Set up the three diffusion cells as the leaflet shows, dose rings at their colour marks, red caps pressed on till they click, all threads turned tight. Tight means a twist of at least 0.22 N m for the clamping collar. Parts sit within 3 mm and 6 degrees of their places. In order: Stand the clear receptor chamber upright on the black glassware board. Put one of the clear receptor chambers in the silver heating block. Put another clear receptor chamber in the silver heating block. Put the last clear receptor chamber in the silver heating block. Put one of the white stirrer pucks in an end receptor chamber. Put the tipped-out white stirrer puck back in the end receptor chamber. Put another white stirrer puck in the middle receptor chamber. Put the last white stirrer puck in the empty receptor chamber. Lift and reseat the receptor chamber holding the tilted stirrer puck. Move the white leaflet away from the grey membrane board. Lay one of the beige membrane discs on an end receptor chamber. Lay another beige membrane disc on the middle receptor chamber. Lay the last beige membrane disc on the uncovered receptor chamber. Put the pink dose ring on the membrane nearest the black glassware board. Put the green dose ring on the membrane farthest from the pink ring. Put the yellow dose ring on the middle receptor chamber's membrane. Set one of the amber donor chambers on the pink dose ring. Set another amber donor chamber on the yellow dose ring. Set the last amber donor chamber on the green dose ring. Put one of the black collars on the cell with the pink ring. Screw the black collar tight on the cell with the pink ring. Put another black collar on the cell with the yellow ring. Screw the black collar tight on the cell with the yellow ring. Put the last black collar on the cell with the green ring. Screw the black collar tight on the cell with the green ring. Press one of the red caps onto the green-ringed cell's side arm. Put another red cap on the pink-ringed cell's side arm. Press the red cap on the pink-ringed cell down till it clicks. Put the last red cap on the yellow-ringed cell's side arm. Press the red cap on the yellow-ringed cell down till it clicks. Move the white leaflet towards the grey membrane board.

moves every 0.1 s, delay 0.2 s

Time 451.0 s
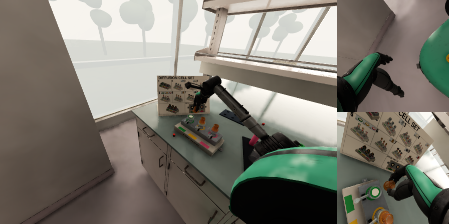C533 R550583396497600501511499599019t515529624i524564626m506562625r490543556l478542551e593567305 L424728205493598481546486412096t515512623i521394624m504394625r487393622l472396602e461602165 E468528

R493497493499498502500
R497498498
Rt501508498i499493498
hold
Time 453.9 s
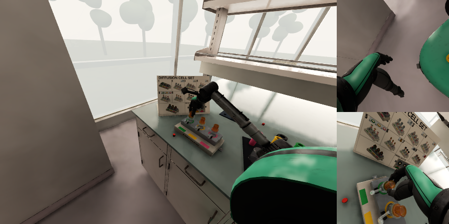C533 R546589392494600501508499600019t515529624i524564626m506561625r490543556l478542551e594570303 L424728205493598481546486412096t515512623i521394624m504394625r487393622l472396602e461602165 E468528

Rt500502500i500498500m500499500
R500500500t500499500i500501500m500501500
Rt500499500i500501500m500501500
Rt500498500i500502500m500502500
Rt500498500i500502500m500503500
Rt500495500i500506500m500507500r500499501l500499501
Ri499506500m500508500r500500503l500500503
Rr500499504l500499503
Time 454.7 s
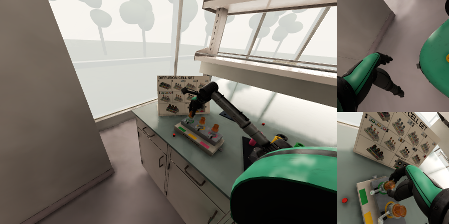C533 R546589392494600501508499600027t515525624i525568626m506566625r490543556l478542551e594570302 L424728205493598481546486412096t515512623i521394624m504394625r487393622l472396602e461602165 E468528

Rr500497504l501498506
R500499500r500498505
R500493500m501500500r500500504l500500503
R500486500r500501503l500500502
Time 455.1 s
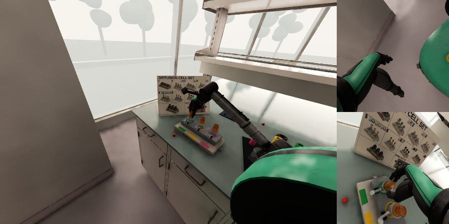C533 R546589392494600501508499600035t514522624i524572626m506572625r490540562l479539557e594570302 L424728205493598481546486412096t515512623i521394624m504394625r487393622l472396602e461602165 E468528

R500482500r500500502
R501482499
R503487499500499499500r500499501
R506495498r500500501
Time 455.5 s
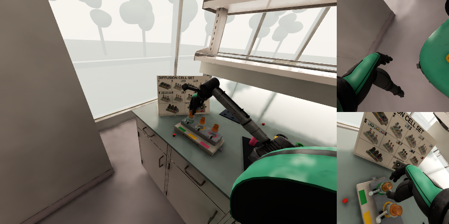C533 R546583392494600501508499600035t514522624i524572626m507572625r490540565l478539559e594568304 L424728205493598481546486412096t515512623i521394624m504394625r487393622l472396602e461602165 E468528

R507504498500500498500
R507509498500500498500
R504507499
hold
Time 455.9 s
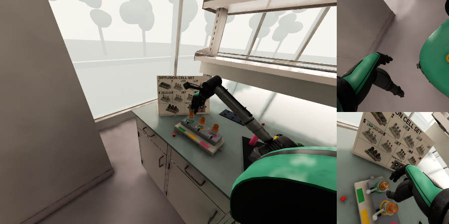C533 R548583391497600501507499600035t514522624i524572626m507572625r490540566l478539559e595568303 L424728205493598481546486412096t515512623i521394624m504394625r487393622l472396602e461602165 E468528

hold
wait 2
B500500499
B500500495
B500500493
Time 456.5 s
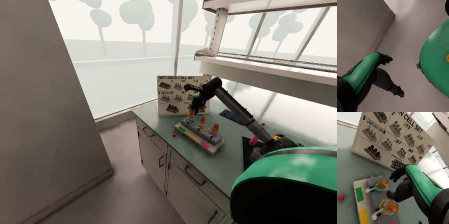C533 R549584391497600501507499600035t514522624i524572626m507572625r490540566l478539559e596568303 L424728205493598481546486412096t515512623i521394624m504394625r487393622l472396602e461602165 E468528

hold
hold
B500500499
hold
